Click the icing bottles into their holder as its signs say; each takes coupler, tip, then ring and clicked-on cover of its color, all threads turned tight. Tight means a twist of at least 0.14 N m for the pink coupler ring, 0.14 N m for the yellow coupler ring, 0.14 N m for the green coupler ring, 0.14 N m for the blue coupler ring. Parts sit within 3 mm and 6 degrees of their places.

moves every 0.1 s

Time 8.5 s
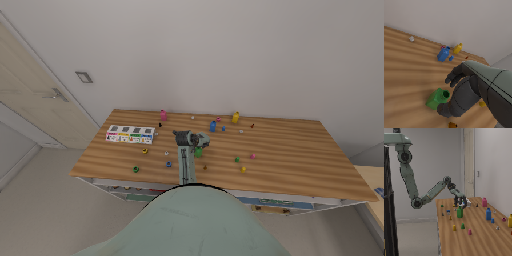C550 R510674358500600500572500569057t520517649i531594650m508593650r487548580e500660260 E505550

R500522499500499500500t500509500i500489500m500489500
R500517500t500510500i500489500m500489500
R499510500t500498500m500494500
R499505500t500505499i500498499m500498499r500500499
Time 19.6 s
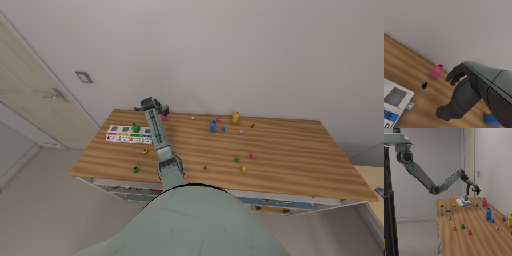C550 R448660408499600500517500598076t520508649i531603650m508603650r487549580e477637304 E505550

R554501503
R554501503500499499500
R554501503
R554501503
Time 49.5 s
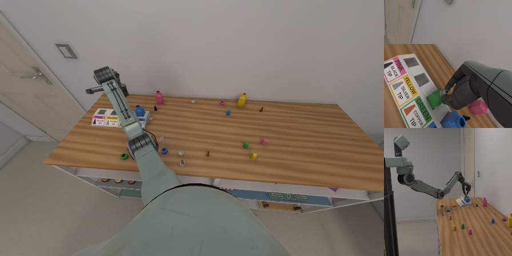C550 R392622404500600500464500593004t520540649i521573649m508554576r487551567e450608317 E505550

R501493500t500489500i499511500m500499505r500499506
R501487500t500488500i499512500m500499509r500498509
R506485500500501500500i499507500m500501506r500499507
R513486501500503501500m500500503r500499505
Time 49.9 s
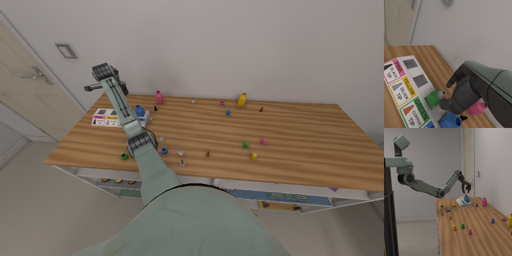C550 R393618404500600500464500593023t520527649i520587650m508553584r487548576e450606318 E505550

R524489502500504501500m500500503r500500503
R533493502499505501500
R542496502499507501500m500500503
R550497503499509501500m500500503
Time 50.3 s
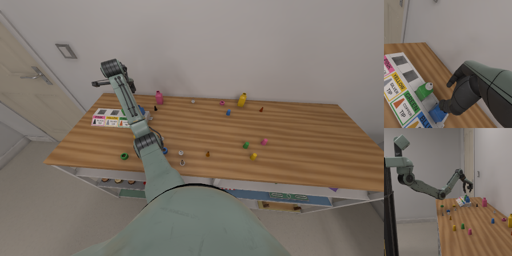C550 R407614405498600500472499596025t520526649i520587650m508553587r487548579e456610319 E505550

R554499503499509501500
R555501504499509501500
R555503504499510501500
R555503503499510502500
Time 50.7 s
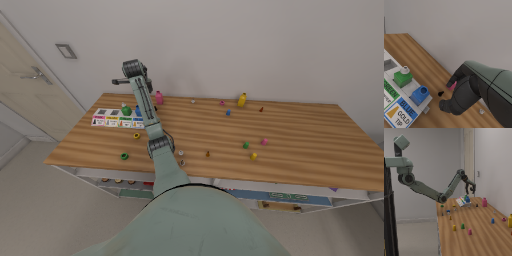C550 R431615407496600500486500599025t520526649i520587650m508553589r487548579e468617320 E505550

R554503503500509502500
R555504503500509501500
R555505503499509501500
R554505503499509501500
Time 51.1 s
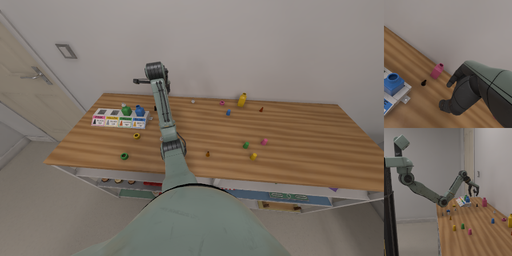C550 R455616408492600500500500600025t520526649i520587650m508553589r487548579e480622321 E505550

R554505504500510501500
R555506503500510501500
R555505503500509501500
R554505503500509501500
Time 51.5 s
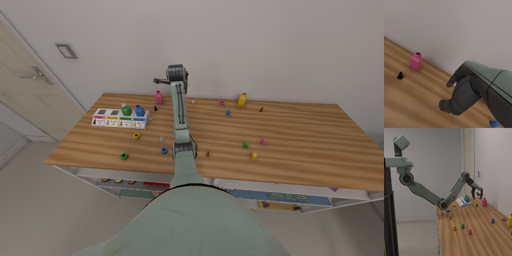C550 R480619410490599502515500599025t520526649i520587650m508553589r487548579e492625321 E505550

R554506503500510501500
R555506503501510501500
R555506503501509501500
R554506503500509501500
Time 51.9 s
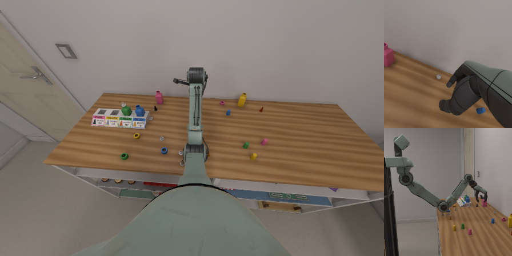C550 R504621412488599504529500596025t520526649i520587650m508553589r487548579e504627320 E505550

R554506503500509501500
R554506503501510501500
R554506502501510501500
R554506502501509501500
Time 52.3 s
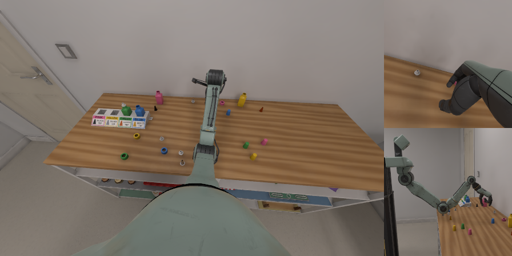C550 R525624414486599506541500591025t520526649i520587650m508553589r487548579e516626319 E505550

R555506503501509501500
R555507503502510501500
R554507503502510501500
R553506502501509501500
